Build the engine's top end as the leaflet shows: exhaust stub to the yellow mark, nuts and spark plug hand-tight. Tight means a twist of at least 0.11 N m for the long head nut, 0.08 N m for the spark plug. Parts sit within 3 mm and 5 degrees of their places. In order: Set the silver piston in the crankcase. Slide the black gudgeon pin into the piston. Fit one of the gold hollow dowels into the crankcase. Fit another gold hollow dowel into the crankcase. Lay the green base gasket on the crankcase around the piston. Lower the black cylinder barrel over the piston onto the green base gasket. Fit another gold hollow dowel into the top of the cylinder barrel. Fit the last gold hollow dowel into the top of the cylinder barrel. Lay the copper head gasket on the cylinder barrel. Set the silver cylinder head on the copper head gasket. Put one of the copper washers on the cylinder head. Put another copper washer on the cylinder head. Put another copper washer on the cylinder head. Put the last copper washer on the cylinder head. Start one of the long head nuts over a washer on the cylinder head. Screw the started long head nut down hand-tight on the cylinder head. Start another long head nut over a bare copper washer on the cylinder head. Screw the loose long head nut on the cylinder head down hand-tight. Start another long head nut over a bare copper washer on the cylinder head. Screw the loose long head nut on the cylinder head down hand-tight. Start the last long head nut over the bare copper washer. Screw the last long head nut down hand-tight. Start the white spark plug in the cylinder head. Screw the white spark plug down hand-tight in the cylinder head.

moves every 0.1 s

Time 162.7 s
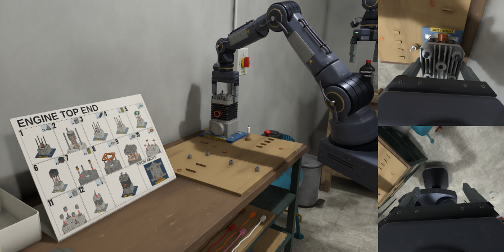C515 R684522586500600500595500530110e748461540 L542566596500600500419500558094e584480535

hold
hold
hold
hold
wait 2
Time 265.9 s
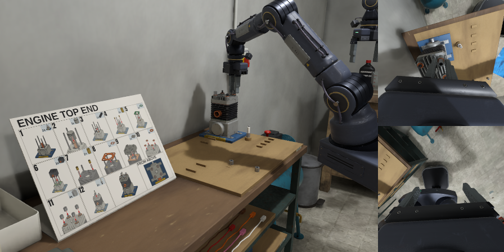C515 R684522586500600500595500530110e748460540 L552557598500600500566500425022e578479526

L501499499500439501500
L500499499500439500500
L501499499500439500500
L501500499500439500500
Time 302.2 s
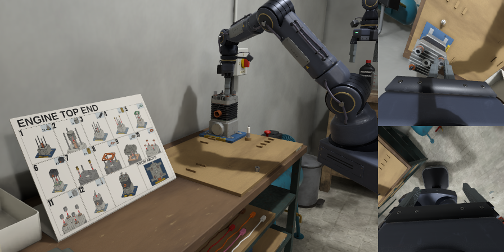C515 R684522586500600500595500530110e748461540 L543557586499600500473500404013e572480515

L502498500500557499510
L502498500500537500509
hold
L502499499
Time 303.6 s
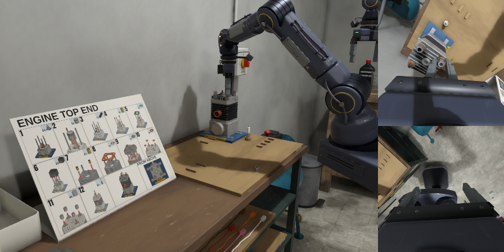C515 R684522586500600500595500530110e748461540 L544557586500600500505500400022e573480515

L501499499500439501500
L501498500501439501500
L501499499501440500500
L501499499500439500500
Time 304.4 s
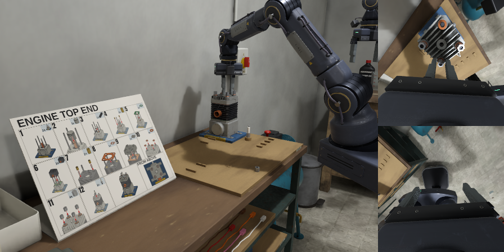C515 R684522586500600500595500530110e748461540 L544557586500600500597500523022e579476519

L501499499500439501500
L502499499500439501500
L501499499501438500500
L501499499501439500500
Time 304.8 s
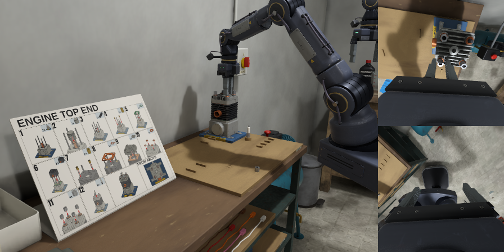C515 R684522586500600500595500530110e748461540 L544557586500600500546500589022e582475521

L501499499500438500500
L501499499500438500500
L501499499500439500500
L501499499500439501500
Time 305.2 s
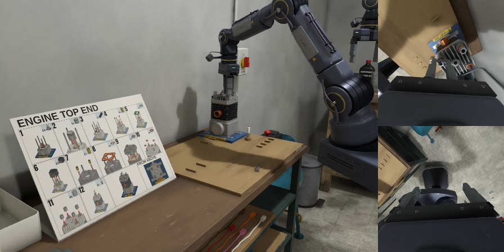C515 R684522586500600500595500530110e748461540 L544557586500600500461500592022e586473524

L501499499500438501500e506498505
L501499499501437500500
L500500499501443500478
L501500500500463500500
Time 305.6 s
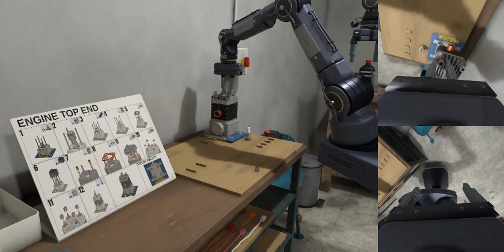C515 R684522586500600500595500530110e748461540 L544557586500600500405500531022e588472526

L501500499500485500500
hold
hold
hold
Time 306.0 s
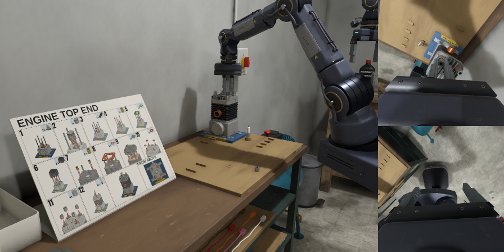C515 R684522586500600500595500530110e748461540 L544557586500600500402500518013e589472527

L501499499500525500500
L501499499500550500500
L501499499500563500500
L501499499500562500500
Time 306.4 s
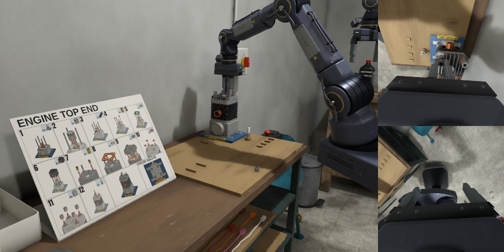C515 R684522586500600500595500530110e748461540 L544557586500600500426500567013e587473525

L501499499500562500500
L500499499500562500500
L500499499500563500500
L500499499500562500500
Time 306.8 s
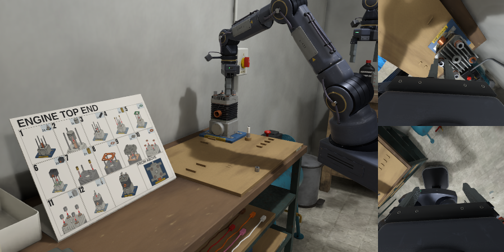C515 R684522586500600500595500530110e748461540 L544557586500600500506500600013e584474522

L500499500500562500500
L500499500500561500500
L500499500500563500500
L500499500500563500500
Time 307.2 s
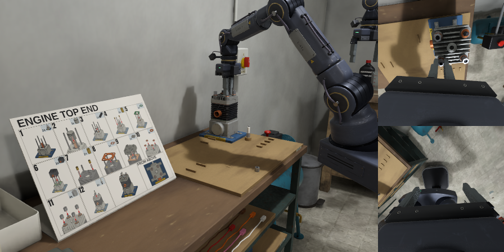C515 R684522586500600500595500530110e748461540 L544557586500600500581500559013e581475520

L501499500500563500500e490506494
L501499500500563500500
L501499501500562500500
L501499501500563500500
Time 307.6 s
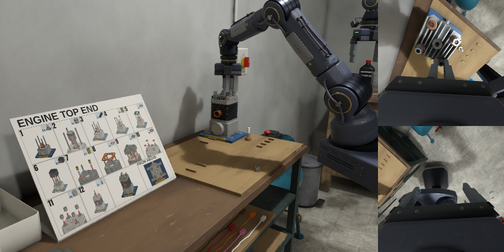C515 R684522586500600500595500530110e748461540 L544557585500600500597500474013e577477518

L501499501500562500500
L501499500500562500500
L502499500500563500500
L502499500500564500500
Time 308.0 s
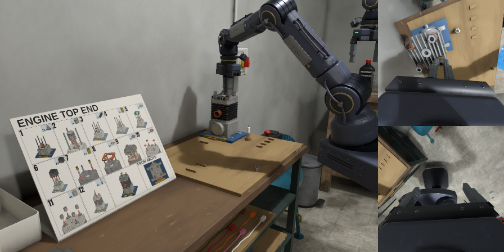C515 R684522586500600500595500530110e748461540 L543557586500600500542500409013e574479516

L502499500500564500500
L502499500500562500500
L502499500499563500500e489509496
L502498500499558500510
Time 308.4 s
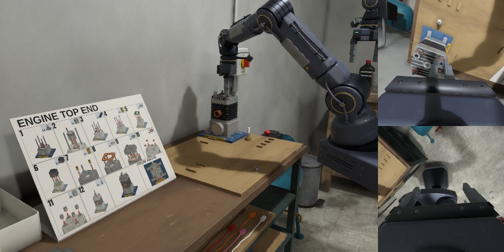C515 R684522586500600500595500530110e748461540 L544557586499600500456500410013e571481514

L502499499500538500509
L502499499500516500500
hold
hold
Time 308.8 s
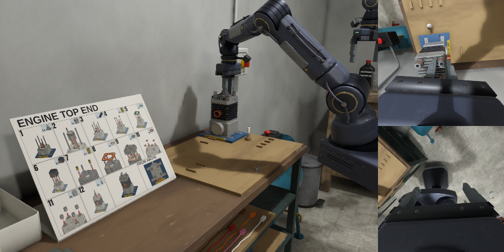C515 R684522586500600500595500530110e748461540 L544557586499600500428500431022e569482513

hold
hold
hold
L501499499500475500500
L501499499500451500500
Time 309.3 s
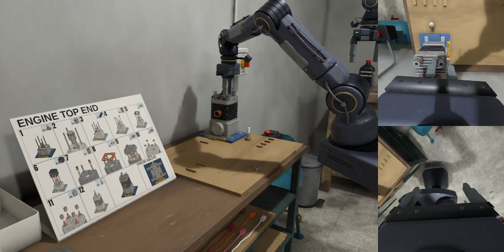C515 R684522586500600500595500530110e748461540 L544557586500600500445499416022e570482513

L501498500501439500500
L501498500501439500500
L501499499500438500500
L501499499500438500500
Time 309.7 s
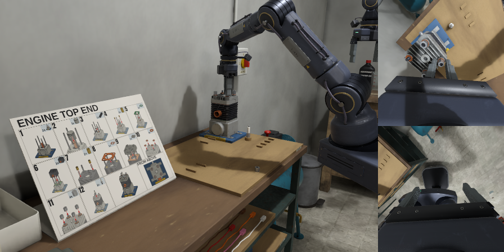C515 R684522586500600500595500530110e748461540 L544557586500600500528500404022e573480515

L501499499500439501500
L501499499500438501500
L501499499500438500500
L501499499501439500500
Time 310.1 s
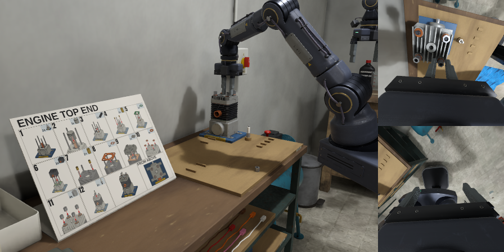C515 R684522586500600500595500530110e748461540 L544557586500600500592500460022e576477518

L500499499501438500500
L501499499500439500500e505498504
L501499499500438500500
L501499499500439500500
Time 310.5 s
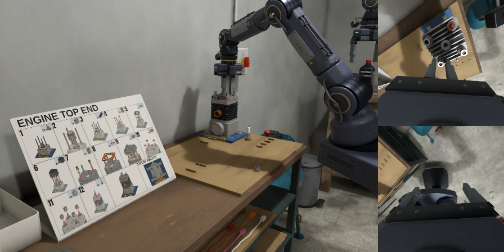C515 R684522586500600500595500530110e748461540 L544557586500600500589500545022e579476519

L501499499500438500500
L501499500500439500500
L501499500500438501500
L501499499500439501500
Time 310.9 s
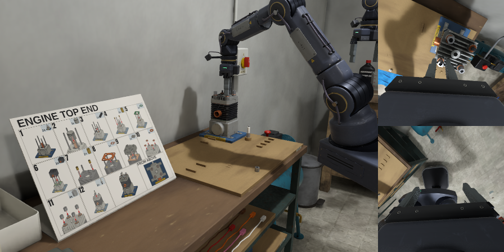C515 R684522586500600500595500530110e748461540 L544557586499600500523501597022e582475522

L501499499501439500500
L501499499501439500500
L501499499500439500500
L501499499500439500500
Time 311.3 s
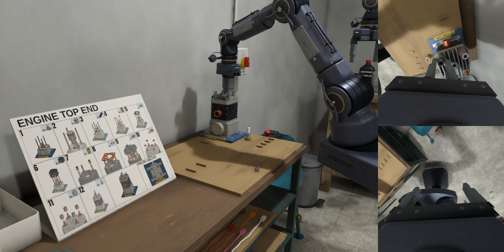C515 R684522586500600500595500530110e748461540 L544557586500600500440500580022e586473524

L501499499500439500500e506498505
L501499499500444501478
L501500499500462501500
L501500499500486500500
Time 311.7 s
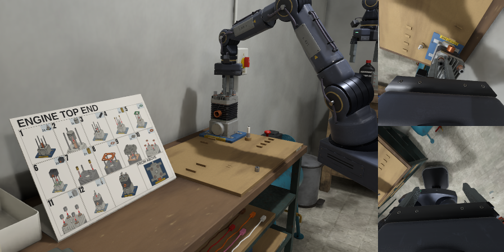C515 R684522586500600500595500530110e748461540 L544557586499600500404499528014e589473527

L501500499
L501500499500500500500
hold
hold
L501500499500523500500
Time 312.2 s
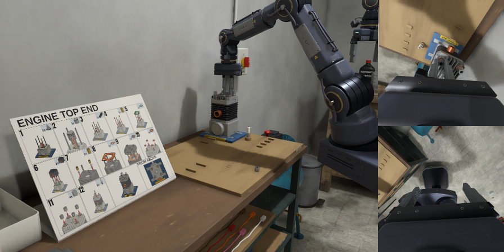C515 R684522586500600500595500530110e748461540 L544557586500600500404500527013e589473527

L501500499500546500500
L501500499500557500500
L501500499500558500500
L501500499500559499500
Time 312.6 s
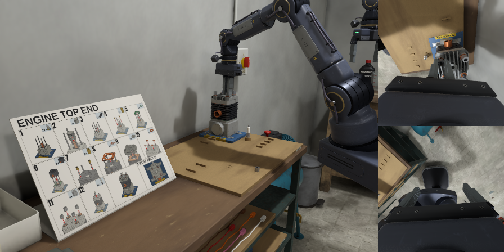C515 R684522586500600500595500530110e748461540 L544557586499600500446500584013e586473524

L501500499500558499500
L500500499500559500500
L500500499500559500500
L500500500500558500500
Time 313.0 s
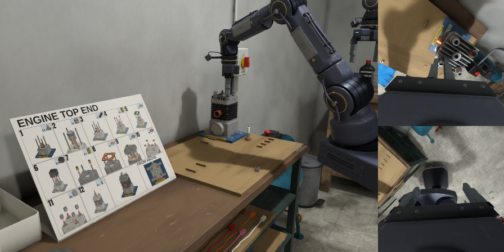C515 R684522586500600500595500530110e748461540 L544557586500600500526500597013e583474522

L500500500500557500500
L500500500500559500500
L501500500500558500500e490506495
L501500500499558500500
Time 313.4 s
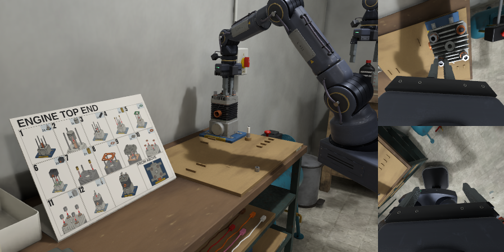C515 R684522586500600500595500530110e748461540 L544557586500600500588500547013e580475520

L501500500499558500500
L501500500500558500500
L501500500500556500500
L501499500500544500500
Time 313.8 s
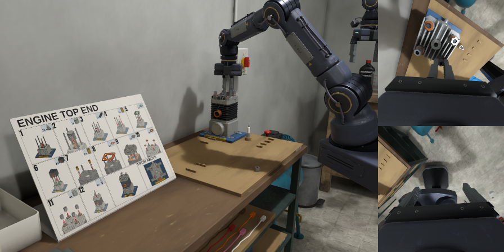C515 R684522586500600500595500530110e748461540 L544557585499600500595501469013e577477518

L501499500500534499500
L501499500500526499500
L502499500500524500500
L502499500500524500500
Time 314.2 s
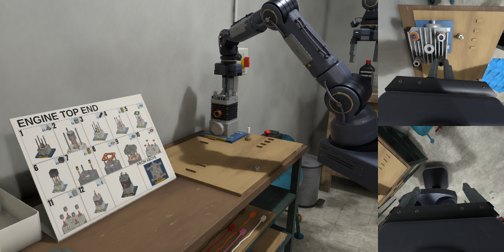C515 R684522586500600500595500530110e748461540 L544557586500600500573500432013e575478517

L502499500500524500500
L502499500500524500500
L502499500500525500500
L502499500500524500500
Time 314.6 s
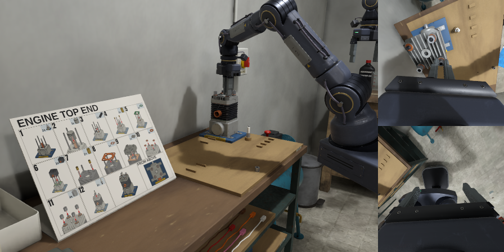C515 R684522586500600500595500530110e748461540 L544557586499600500546500411013e574479516

L502499500500524500500
L502499500500524500500
L502499500500524500500
L502499500500519499500
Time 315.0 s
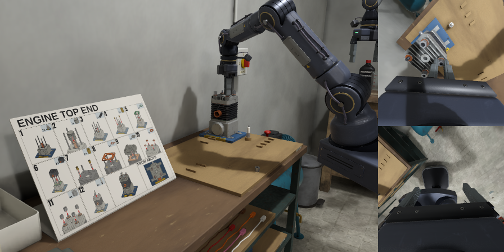C515 R684522586500600500595500530110e748461540 L544557586499600500514500401013e573479515

L501499499500491500500
hold
hold
hold
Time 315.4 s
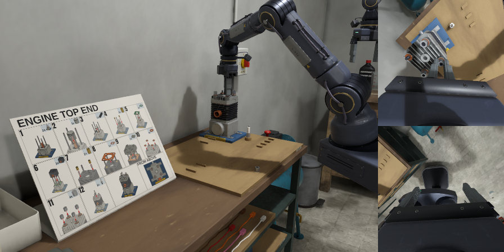C515 R684522586500600500595500530110e748461540 L544557586499600500521500402013e574479516

hold
L501499499500509500500
L501499499500519500500
L501499499500524500500
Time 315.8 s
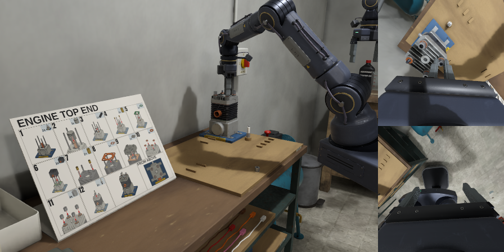C515 R684522586500600500595500530110e748461540 L544557586499600500505500400014e573479515

L501499499500524500500
L501499499500515500500
hold
L501499499500502500500
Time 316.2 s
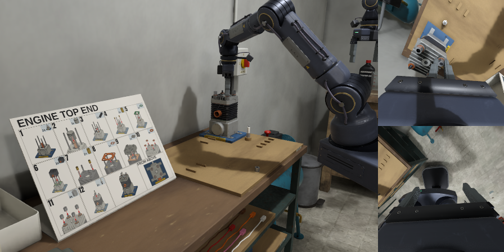C515 R684522586500600500595500530110e748461540 L544557586500600500488500401014e573480515

hold
L501499499500501501512
hold
L501499499500501500500
hold
